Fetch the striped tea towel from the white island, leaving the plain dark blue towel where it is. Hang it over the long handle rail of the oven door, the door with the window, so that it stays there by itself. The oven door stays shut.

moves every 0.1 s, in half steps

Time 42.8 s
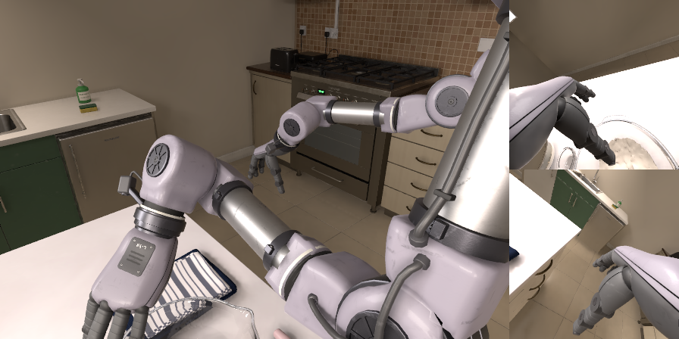C527 R506618465500600500438500578096t515488623i526605624m505606625r484606622l460602603e593549411 L455598334488599504540501592096t515512623i526395624m505394625r484394622l460398603e530562300

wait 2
Rr501490501l500498501
Rr504458494l505476507
Rr505437467l511447495
Rr503451447l512441467
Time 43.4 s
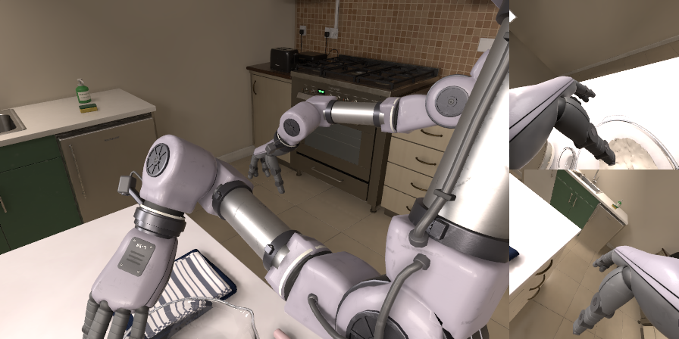C527 R506618465500600500438500578096t515488623i526605624m505606625r488560612l467572609e593549411 L455598334488599504540502592096t515512623i526395624m505394625r484394622l460398603e530562300

Rr501480455l507464454
Rl501491467
Rr500500493l499502486
Rr500500498l500501494
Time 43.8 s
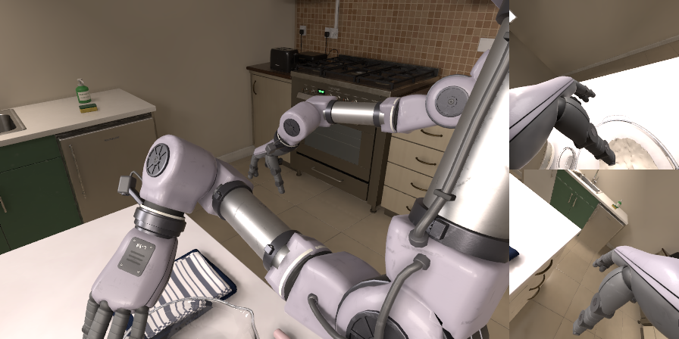C527 R506618465500600500438500578096t515488623i526605624m505606625r489540567l473538563e593549411 L455598334488599504540502592096t515512623i526395624m505394625r484394622l460398603e530562300

Lt507496501i500497499m500499500
Lt537474501i501491496m500491499r500496499
Lt557443487i503475486m500478495r499486495l499495497
Lt548419466i504468477m500462483r497472485l498490493
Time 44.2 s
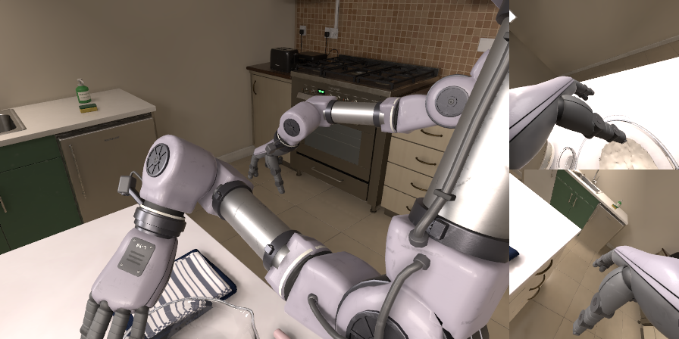C527 R506618465500600500438500578096t515488623i526605624m505606625r489540566l473537560e593549411 L455598334488599504540502592088t554486623i527384620m505383624r483388620l460397602e530562300

Lt508414454i503471476m500466480r497470480l496484486
Lt485442465i502486486m500479484l496484484
Lm500492492r499490491
Lt487490496i500499498m500497497r500496495l499495494
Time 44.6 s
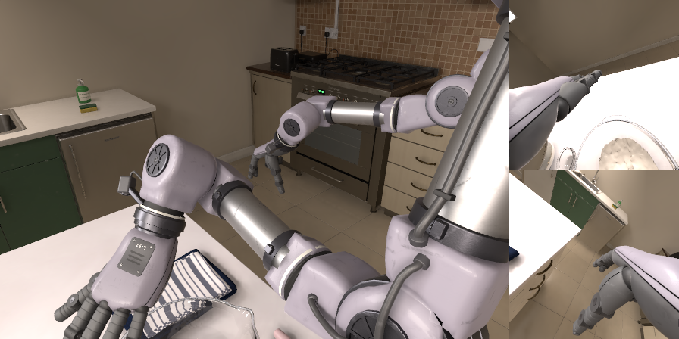C527 R506618465500600500438500578096t515488623i526605624m505606625r489540566l473537560e593549411 L455598334488599504540502592034t564401576i530358599m505348603r480357600l456380588e530562300

Lt492495498
Lt493496499i500499499 B501501498
Lt497499499 B503503493
Lt500500499 B507505487
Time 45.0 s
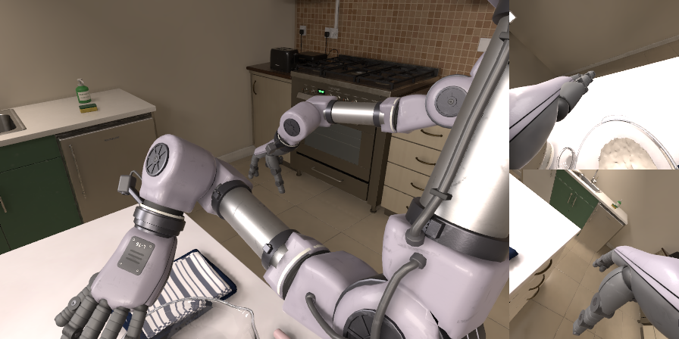C527 R506618466500600500438500578096t515488623i526605624m505606625r489540566l473537560e593549411 L454598334488599504541502591030t555396575i530357597m505347602r480356597l456381589e529562300

Lt501500500 B511508480
B514510472
B517513466
B520515460
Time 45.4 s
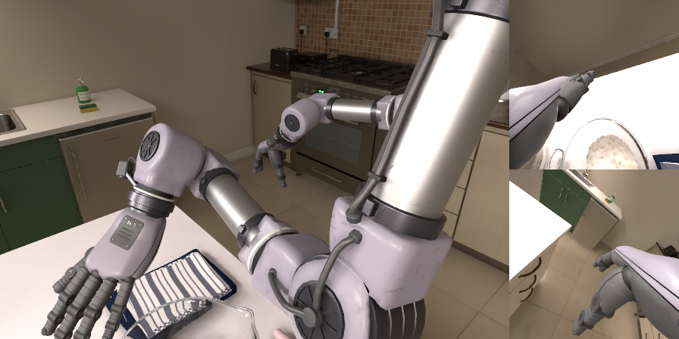C527 R509618475500600500445500583096t515488623i526605624m505606625r489540566l473537560e591549413 L447598349488599504548502588030t556396574i530357597m505347602r480356597l456381589e519562309

B523517454
B526519449
B529521443
B532523438
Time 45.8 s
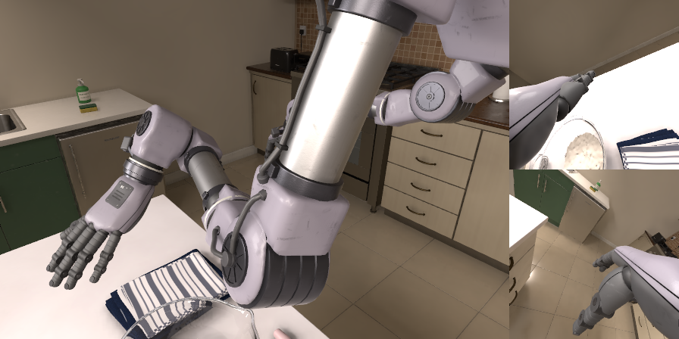C527 R517618492500600500458500591096t515488623i526605624m505606625r489540566l473537560e588549419 L436598377489599506561502579030t556396574i530357597m505347602r480356597l456381589e501562326

B534524434
B536526430
B538527426
B540528423
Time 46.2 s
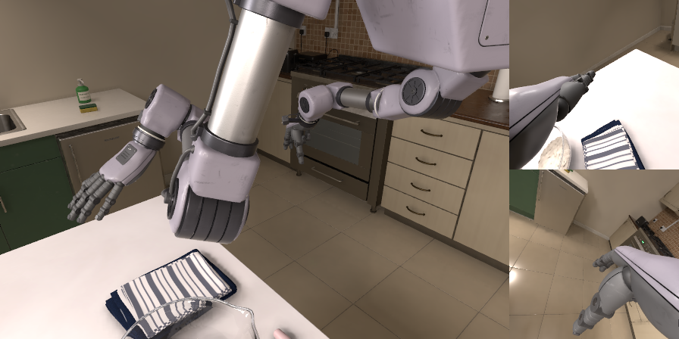C527 R531618514500600500478500598096t515488623i526605624m505606625r489540566l473537560e586549426 L428598418491599508576502565030t556396574i530357597m505347602r480356597l456381589e481562354

B542528421
B543529418
B543530417
B543530416
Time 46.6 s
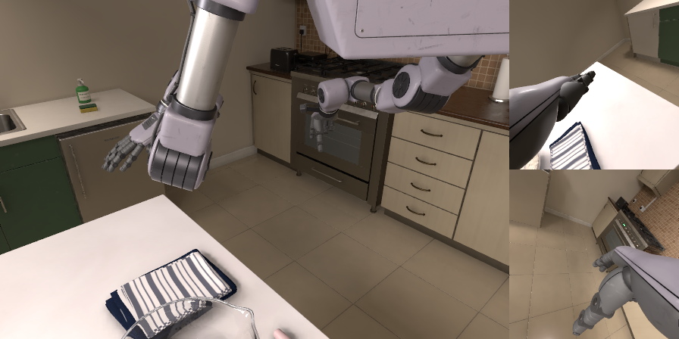C527 R554618534500600500502500600096t515488623i526605624m505606625r489540566l473537560e586549436 L430598466493599510590502544030t556396574i530357597m505347602r480356597l456381589e466562391

B545530414
B545530415
B543530417
B542529419
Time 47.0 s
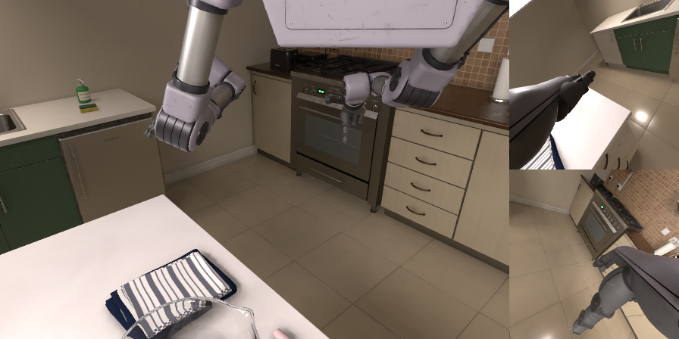C527 R578618547500600500525500597096t515488623i526605624m505606625r489540566l473537560e588549446 L443598509495599512597502523030t556396574i530357597m505347602r480356597l456381589e461562433

B543529418
B542529420
B540528423
B537526428
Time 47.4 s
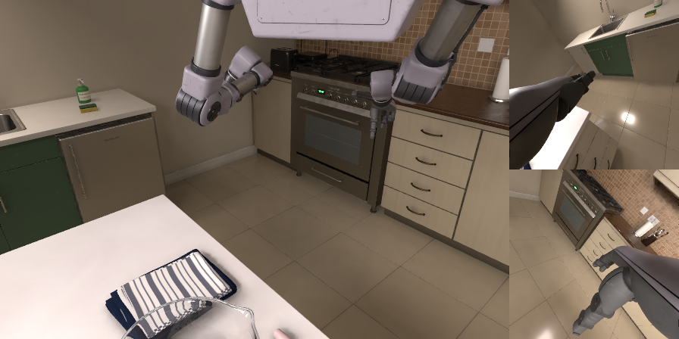C527 R610618555500600500550500587096t515488623i526605624m505606625r489540566l473537560e592549454 L469598554499599512600502496030t556396574i530357597m505347602r480356597l456381589e466562472

B534524433
B532523437
B530522441
B528520445
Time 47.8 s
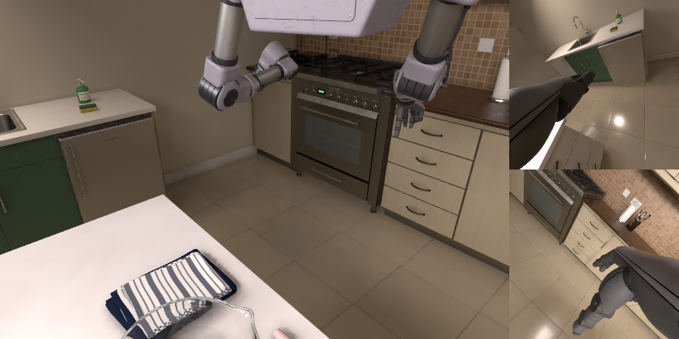C527 R634618555500600500566500575096t515488623i526605624m505606625r489540566l473537560e596549460 L496598582501599512597502477030t556396574i530357597m505347602r480356597l456381589e476562501

B525518451
B521516458
B518514464
B516512470
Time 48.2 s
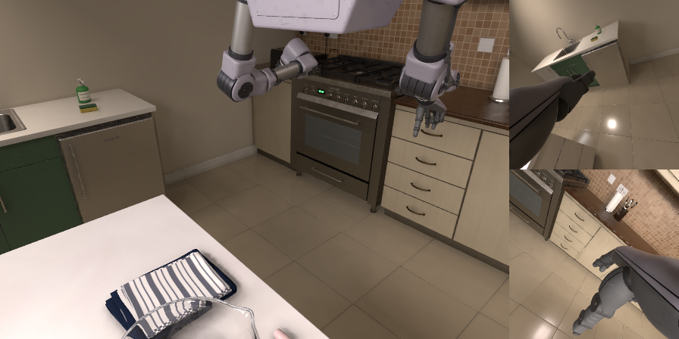C527 R650618553500600500575500566096t515488623i526605624m505606625r489540566l473537560e600549463 L517598597503599512593502464030t556396574i530357597m505347602r480356597l456381589e486562521

B512509477
B508506483
B504503490
B501502496
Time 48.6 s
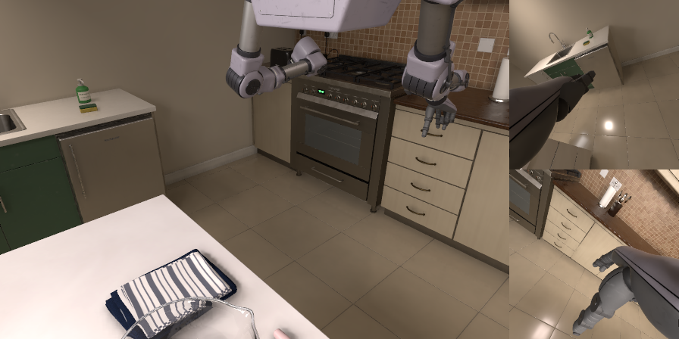C527 R657618551500600500579500562096t515488623i526605624m505606625r489540566l473537560e602549464 L526598603504599512591502459030t556396574i530357597m505347602r480356597l456381589e491562528

B498503496
B496505490
B493509482
B490513474
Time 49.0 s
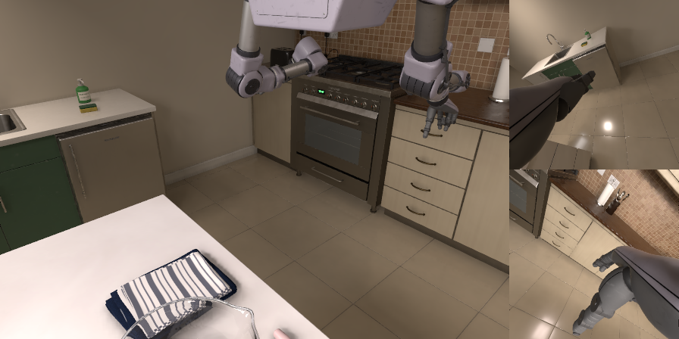C527 R657618548500600500580500559096t515488623i526605624m505606625r489540566l473537560e599549463 L528598604504599512590501456030t556396574i530357597m505347602r480356597l456381589e491562530

B487517467
B484521461
B482524455
B480527450
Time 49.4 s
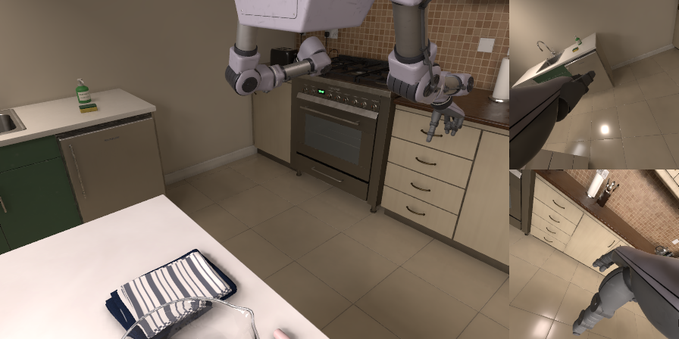C527 R657618537500600500587500550096t515488623i526605624m505606625r489540566l473537560e590549459 L534598607505599511584502446030t556396574i530357597m505347602r480356597l456381589e490562537

B479529445
B477532440
B475535434
B474536431
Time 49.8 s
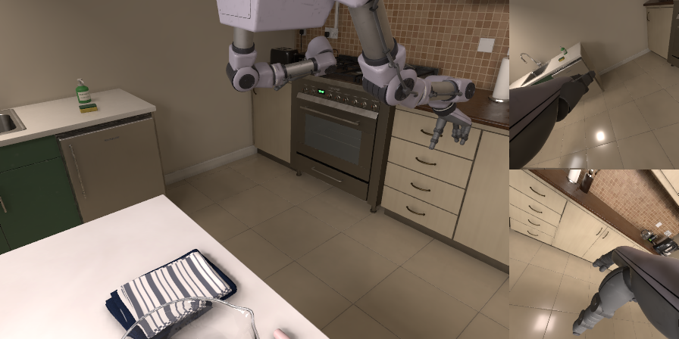C527 R653618519500600500594500533096t515488623i526605624m505606625r489540566l473537560e573549454 L546598610507599510573502432030t556396574i530357597m505347602r480356597l456381589e489562550

B472539427
B471541423
B470542421
B469544417
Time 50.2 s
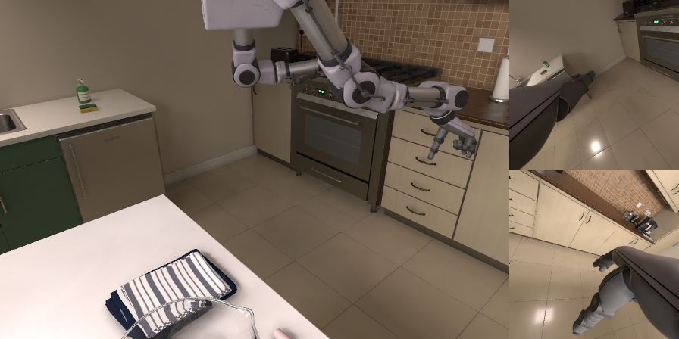C527 R645618497500600500599500511096t515488623i526605624m505606625r489540566l473537560e552549452 L561598610509599508556502417030t556396574i530357597m505347602r480356597l456381589e492562564

B469545417
B469545416
B468546414
B468545417
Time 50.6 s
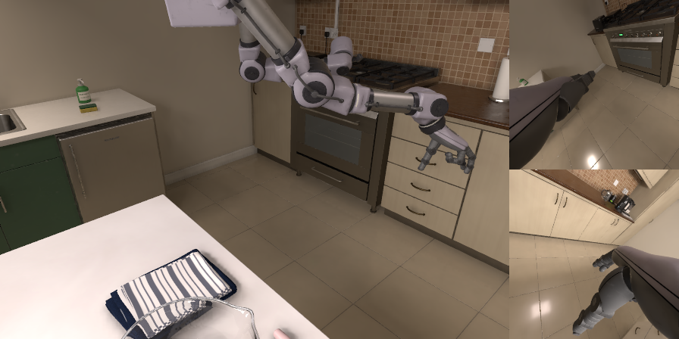C527 R630618476500600500599500486096t515488623i526605624m505606625r489540566l473537560e529549456 L577598607511599506533502406030t556396574i530357597m505347602r480356597l456381589e499562580

B469545417
B470543419
B470543419
B471542422
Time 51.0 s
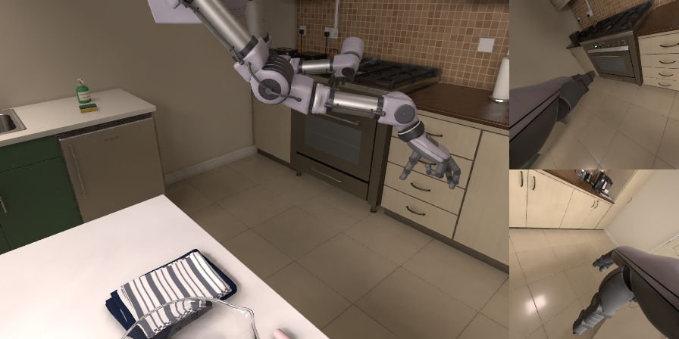C527 R611618460500600500592500462096t515488623i526605624m505606625r489540566l473537560e508549466 L592598600512599503509502400030t556396574i530357597m505347602r480356597l456381589e510562593

B472540425
B473537430
B475535435
B476533438
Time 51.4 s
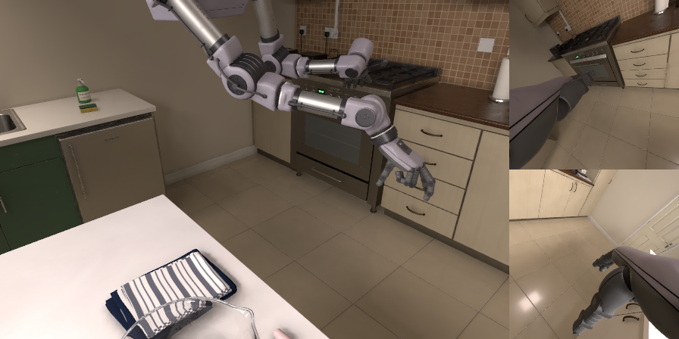C527 R591618450500600500582500443096t515488623i526605624m505606625r489540566l473537560e492549478 L603598591512599500487502401030t556396574i530357597m505347602r480356597l456381589e521562602

B478530443
B480527448
B482524454
B484521459
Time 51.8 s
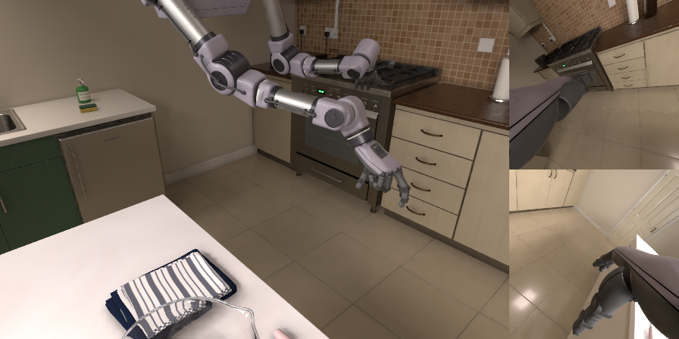C527 R575618446500600500572500430096t515488623i526605624m505606625r489540566l473537560e482549489 L610598583512599498471502404030t556396574i530357597m505347602r480356597l456381589e531562607

B486517467
B489514472
B492511479
B495507487
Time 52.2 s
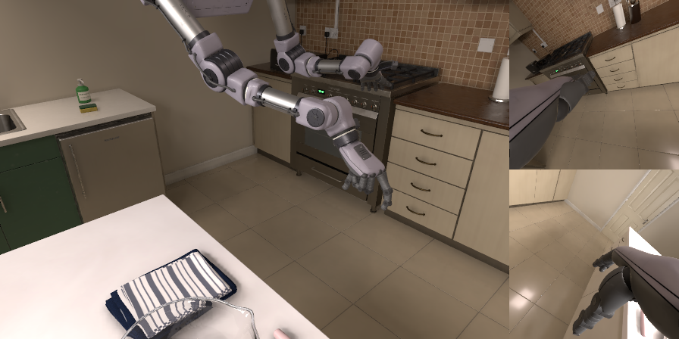C527 R567618445500600500565500424096t515488623i526605624m505606625r489540566l473537560e478549496 L613598578512599497463502407030t556396574i530357597m505347602r480356597l456381589e536562609

B497503494
hold
hold
hold
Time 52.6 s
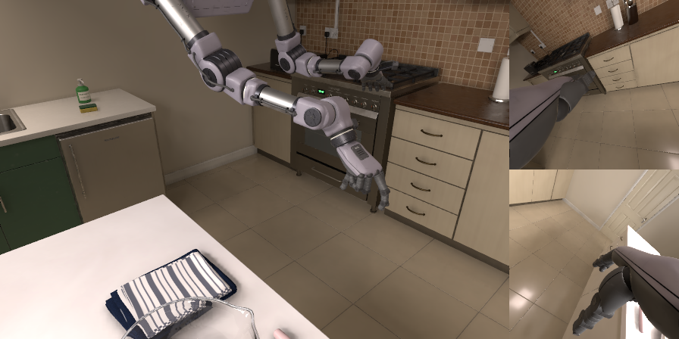C527 R566618445500600500564500424096t515488623i526605624m505606625r489540566l473537560e477549497 L613598577512599497462502407030t556396574i530357597m505347602r480356597l456381589e537562609

hold
R494500486497506497500t500502501i500498501m500498500 L496504493499506504500
R486500467491512495500t500505501i500495501m500495500 L492506483497512510500
R477500448486516492500t500504501m500495500 L489510474496518515500
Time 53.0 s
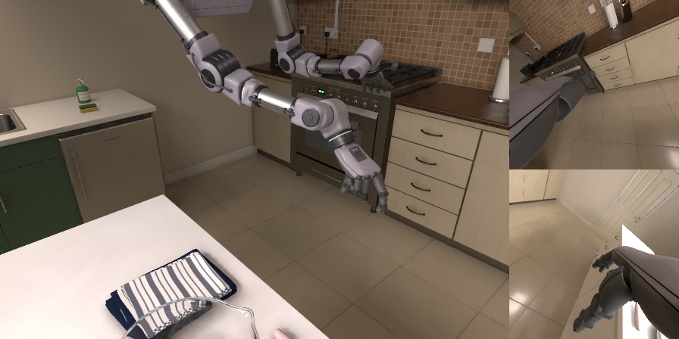C527 R564618440502600496560495420095t515491624i525601626m505603625r489540566l473537560e476549497 L612599575507600495457499410030t556396574i530357597m505347602r480356597l456381589e536563609

R474498439482520489500t500504501i500497500m500495500 L488512468495522519500
R469496433479522486500t500507501i500498500m500498500r500500499 L485512465494526521500
R471492435477520485500t500502500i500499500r500500499 L485510465495526519500
R469490435478518483500m500499500r500501500 L487508465493526519500
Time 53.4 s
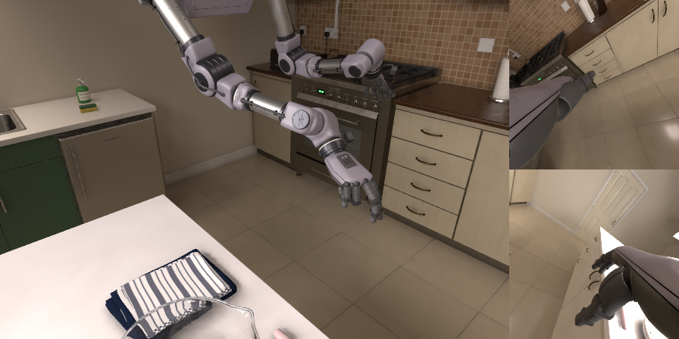C527 R558617425511597480546477414088t515496625i525599625m505600625r489540566l473537560e472552495 L608602568491599491442487420030t556396574i530357597m505347602r480356597l456381589e536563605

R469486435478516481500r500500501 L485508465493526519500
R466482436476514481500 L485506465493528517500
R466480438476512481500 L483506464493528517500
R466476443477508479500 L485504467491528516500
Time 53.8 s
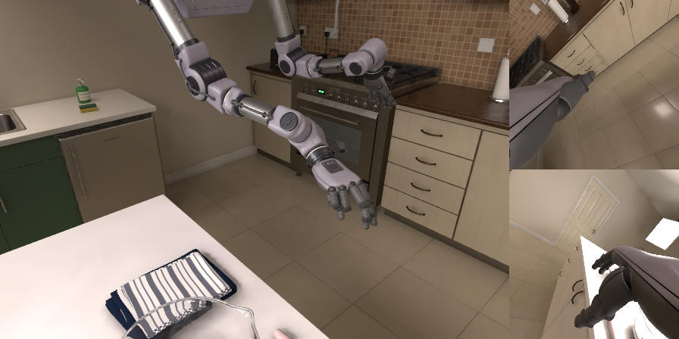C527 R551612411522590462532457416089t515495624i525599625m505599625r489540567l473537560e467554494 L604603560476596490429475434030t556396574i530357597m505347602r480356597l456381589e536564602

R468472443477506477500 L485504465491528516500
R468470451479504478500 L483502464492528514500
R469466456477500477500 L483500464492528512500
R470466460480496476500 L483500466492530512500
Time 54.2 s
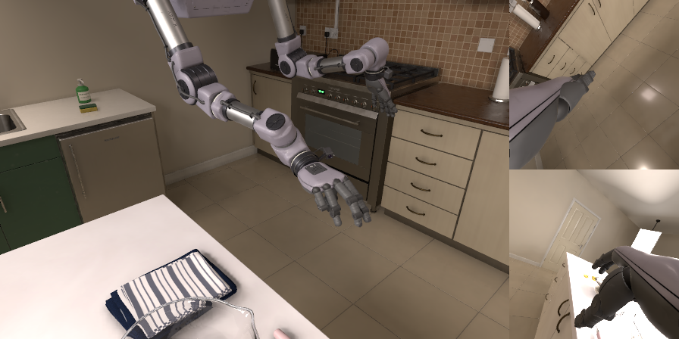C527 R544605400536577448522439424089t515495624i525599625m505599625r489540567l473537560e461557493 L600603552463593491420464453030t556396574i530357597m505347602r480356597l456381589e536564599

R470466467482492476500 L485500467490530512500
R472464473484488477500 L485498465488528511500
R476468483487484480500 L485498467491528510500
R478472490490482483500 L484498468491530510500
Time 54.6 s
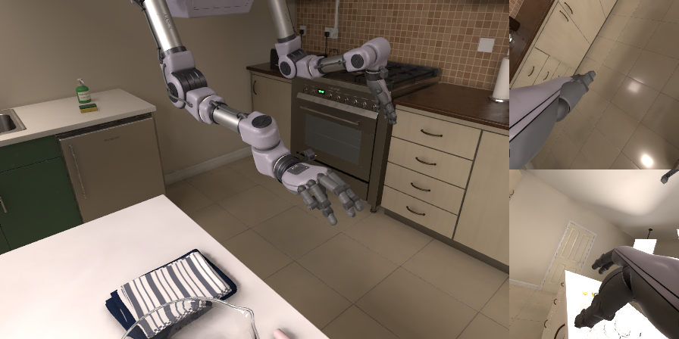C527 R540597395553564445519428434089t515495624i525599625m505599625r489540567l473537560e454559492 L596603545454589494415454475030t556396574i530357597m505347602r480356597l456381589e536565595

R478474496494480484500 L485496467489530509500
R479480502498478485500 L485494467490530507500
R481482507501478488500e472508503 L483494466490530507500
R480488511507478491500e484508514 L484494468490530507500
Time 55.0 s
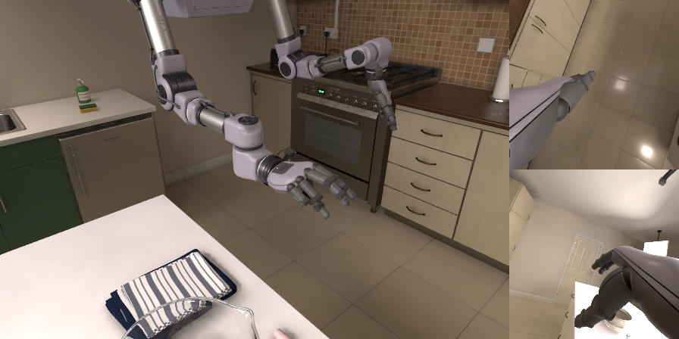C527 R536593396568558455522425438089t515495624i525599625m505599625r489540567l473537560e447561491 L592602538447585499415447499030t556396574i530357597m505347602r480356597l456381589e536565592

R482494518510478494500 L486492469488530507500
R480498519513480499500 L484492468488528505500
R478502521516480502500 L485492467488530505500
R476508520520484504500 L484492468486530504500
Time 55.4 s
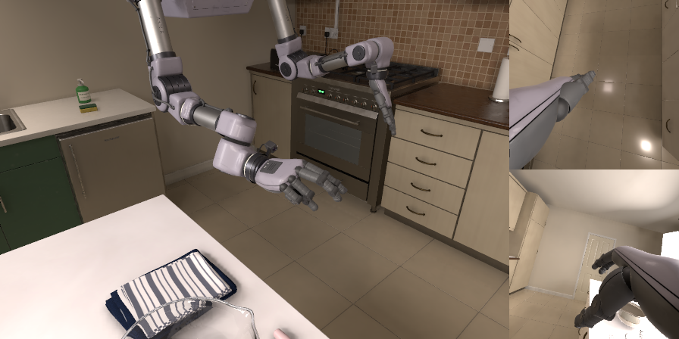C527 R531593401573562472532432434089t515495624i525599625m505599625r489540567l473537560e443563494 L588600531444583504420445522030t556396574i530357597m505347602r480356597l456381589e536565588

R473512521523486507500 L484490468487530502500
R473514523524490509500 L485488471487530502500
R469516520526492510500 L486488467487530502500
R467516520528496512500 L486488469487528501500
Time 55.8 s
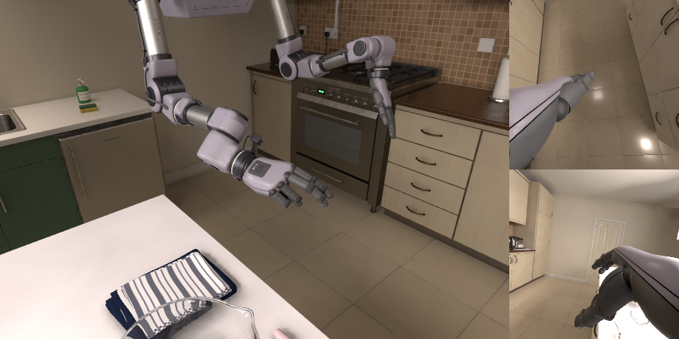C527 R525597406570570490541448425089t515495624i525599625m505599625r489540567l473537560e438564496 L585597524444583508428447545030t556396574i530357597m505347602r480356597l456381589e536565585

R464516517527500514500 L484488468485528500500
R464516517527506514500 L485488471485530500500
R463516514527510514500 L487486471485530500500
R463514512527514514500 L486486469484528499500
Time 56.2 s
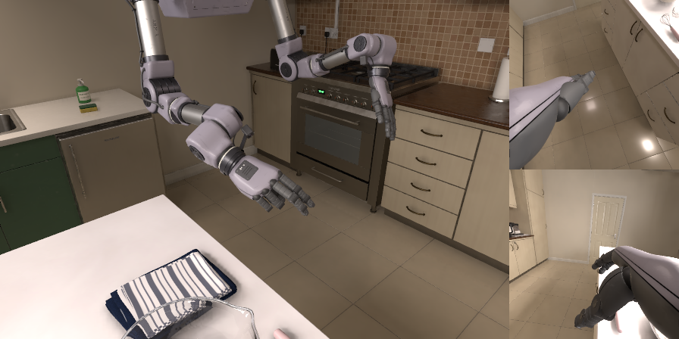C527 R516600410562578502542469414089t515495624i525599625m505599625r489540567l473537560e434565499 L582595518447584511441453565030t556396574i530357597m505347602r480356597l456381589e536564582

R461512512525516515500 L485486471484528498500
R460510509523518515500 L485484471484528498500
R462508508520520512500 L487484471484528498500
R463506506518524511500 L488484470485528496500
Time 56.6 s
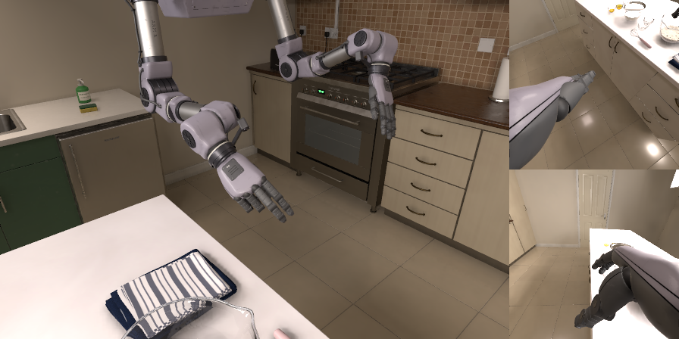C527 R508603412555583507530488406089t515495624i525599625m505599625r489540567l473537560e432566502 L579591512451586512456463582030t556396574i530357597m505347602r480356597l456381589e535564579

R463504506518524511500 L487484471485528496500
R462502504516526511500 L485484471483528495500
R462500502514526510500 L487484471483526495500
R460498503512528510500 L487482471483526495500
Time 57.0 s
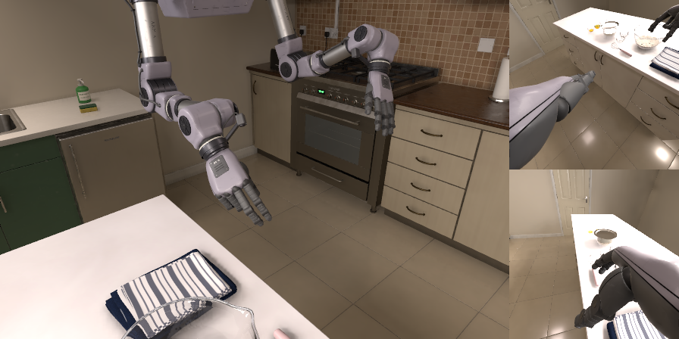C527 R499603413550586506511501401089t515495624i525599625m505599625r489540567l473537560e430567505 L576588505457590511473476593030t556396574i530357597m505347602r480356597l456381589e535563575

R462496502510528509500 L487482471483526495500
R462496502509530507500 L487482471481526493500
R462494502509530507500 L487480471481526493500
R462492502507530506500 L487480473481526493500
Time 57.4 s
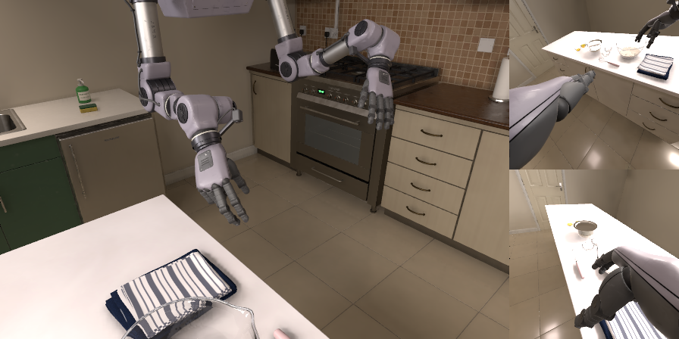C527 R490602413547588501489508401089t515495624i525599625m505599625r489540567l473537560e429567508 L574584499464593506492490599030t556396574i530357597m505347602r480356597l456381589e535563572

R462490502505532505500 L487480471481526493500
R462490504503532505500 L487480473479524492500
R464488502501532504500 L487478473479524492500
R464486502501532502500 L487476471480524490500
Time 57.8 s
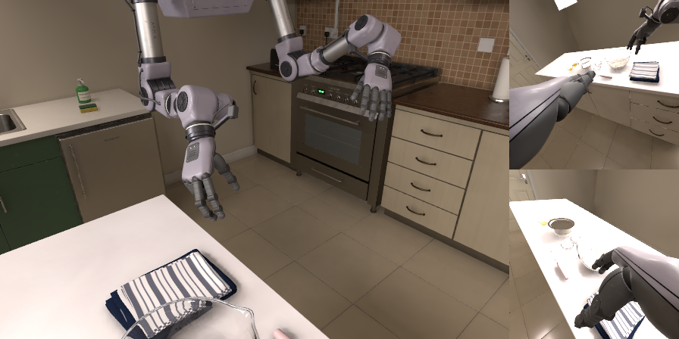C527 R482599414544590492464509407089t515495624i525599625m505599625r489540567l473537560e428567511 L571579493470595498511505599030t556396574i530357597m505347602r480356597l456381589e535562569

R462484502499532502500 L487476471480522490500
R460484503498532501500 L487478473480522490500
R463484504498532501500 L489478474480524490500
R463482504496532501500 L487474471478524490500
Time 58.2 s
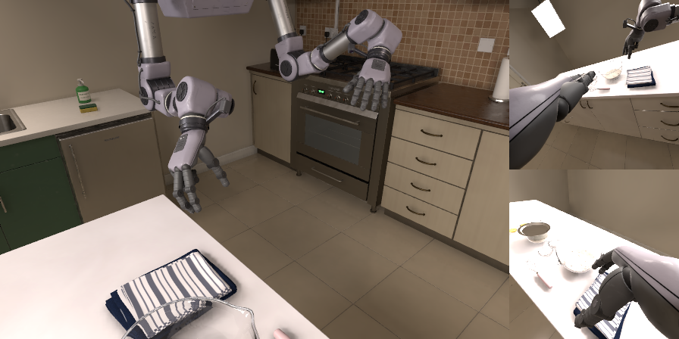C527 R473596414539590480443507418089t515495624i525599625m505599625r489540567l473537560e428568513 L568574486477596488529519594030t556396574i530357597m505347602r480356597l456381589e535561565

R463478504494530500500 L487474471478522490500
R463478506494530500500 L486476475478520490500
R465480507494530500500 L486474475478520490500
R471482506494526500500 L490478478482516491500
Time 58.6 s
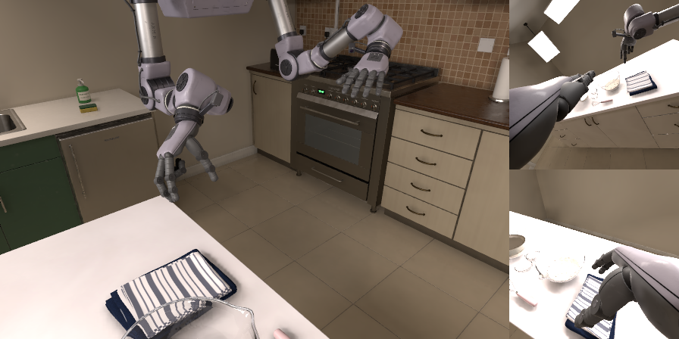C527 R465591415534588467426503433089t515495624i525599625m505599625r489540567l473537560e427568516 L566569480481595476545530584030t556396574i530357597m505347602r480356597l456381589e534560562

R478486504494520500500 L492484483485512494500
R489494501 L496490491
L499496498496502499500
R500500500
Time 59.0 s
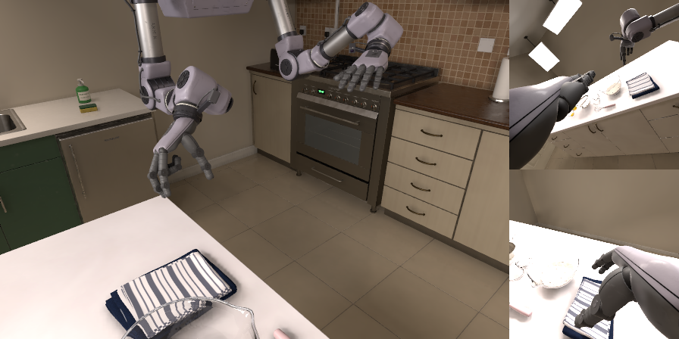C527 R463589415532588463422502438089t515495624i525599625m505599625r489540567l473537560e427568517 L565567478483594471549534580030t556396574i530357597m505347602r480356597l456381589e534560561

hold
hold
R500506500e501506498 L500506500e501506498
R500516500e501516498 L500518500e501516498
R500528500e501530498 L500528500e501528498
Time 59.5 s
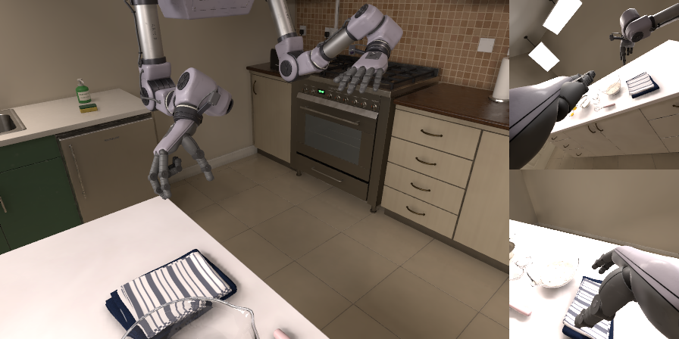C527 R463591415531588463422502438089t515495624i525599625m505599625r489540567l473537560e427569517 L565569478483594471549534580030t556396574i530357597m505347602r480356597l456381589e534561561

R500538500e500538500 L500538500e501538498
R500546500e500542500 L500546500e500542500
R500554500e499544502 L500554500e498544501
R500550500e499542502 L499550502e498542501
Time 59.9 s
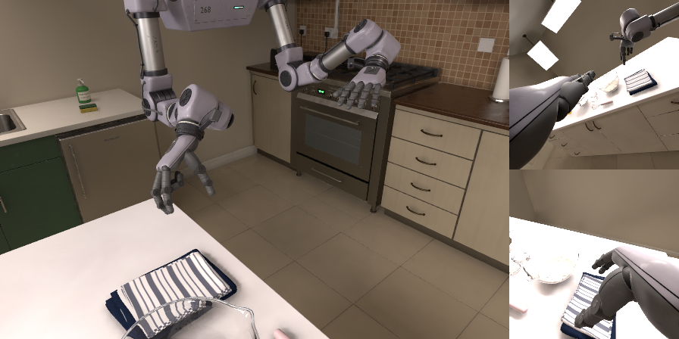C527 R463601415531588463422502437089t515495624i525599625m505599625r489540567l473537560e427578517 L565579478482594471549534580030t556396574i530357597m505347602r480356597l456381589e534570562

R500544500e500542500 L500544500e500542500
R500542500e500542500 L500542500e501542498
R500538500e501542498 L500538500e501542498
R500538500e501540498 L500538500e501540498
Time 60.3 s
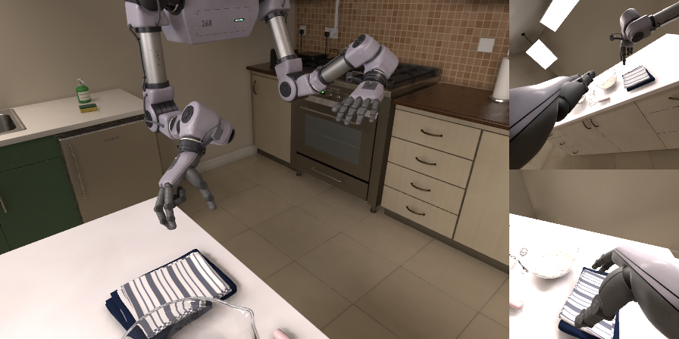C527 R463610415531588463422502437089t515495624i525599625m505599625r489540567l473537560e427587517 L565588478482594471549534580030t556396574i530357597m505347602r480356597l456381589e534579562

R500542500e500542500 L500542500e501542498
R500542500e500542500 L500542500e501542498
R500542500e500542500 L500542500e501542498
R500540500e501542498 L500540500e501542498
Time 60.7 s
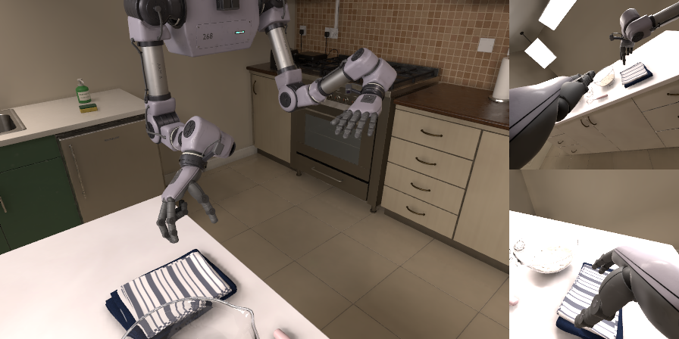C527 R463620415531588463422502437089t515495624i525599625m505599625r489540567l473537560e427596517 L565597478483594471549534580030t556396574i530357597m505347602r480356597l456381589e534589562

R500542500e500542500 L500542500e501542498
R500540500e500540500 L500542500e501540498
R500542500e500540500 L500542500e500540500
R500540500e500540500 L500540500e501540498
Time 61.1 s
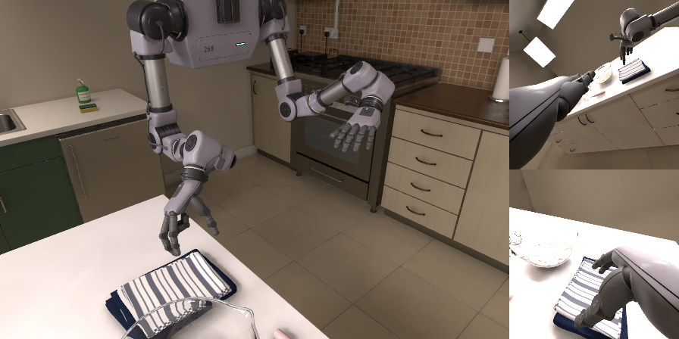C527 R463629415531588463422502437089t515495624i525599625m505599625r489540567l473537560e427605517 L565606478482594471549534580030t556396574i530357597m505347602r480356597l456381589e534598562

R500538500e502542499 L500538500e501540498
R500530500e503542497 L500530500e503540497
R500520500e503532497 L500520500e503530497
R500510500
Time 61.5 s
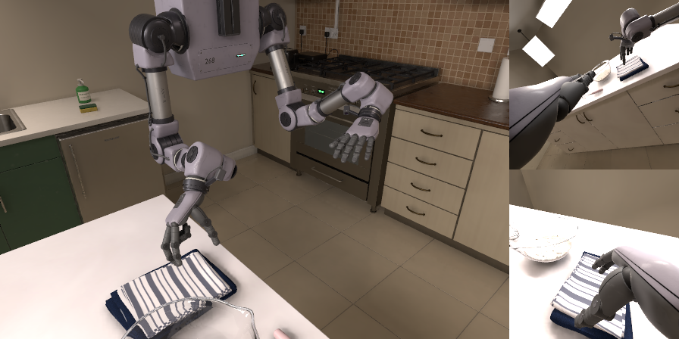C527 R463635415531588463422502438089t515495624i525599625m505599625r489540567l473537560e427614517 L565613478482594471549534580030t556396574i530357597m505347602r480356597l456381589e534606561

hold
hold
hold
hold
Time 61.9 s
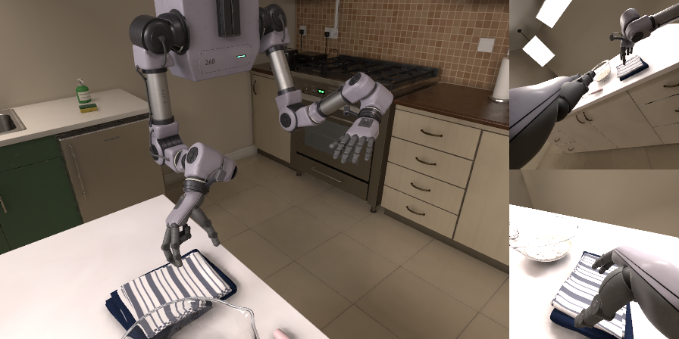C527 R463635415532588463422502437089t515495624i525599625m505599625r489540567l473537560e427614517 L565613478483594471549534580030t556396574i530357597m505347602r480356597l456381589e534606561

R500514500
R501528502
R501544504
R503554505
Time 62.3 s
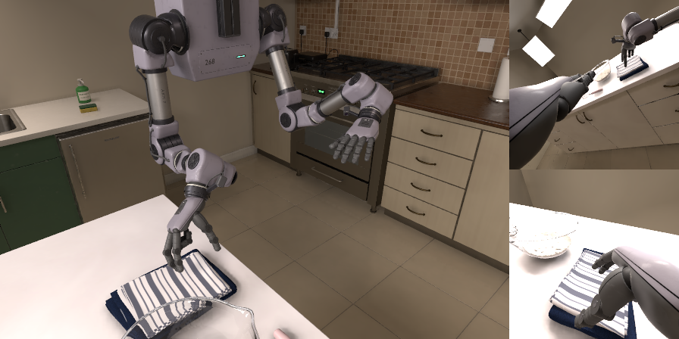C527 R463641416531588463422502437089t515495624i525599625m505599625r489540567l473537560e426614518 L565613478483594471549534580030t556396574i530357597m505347602r480356597l456381589e534606561

R501548504502500501500
R501534502
R500518500 L500500500
hold
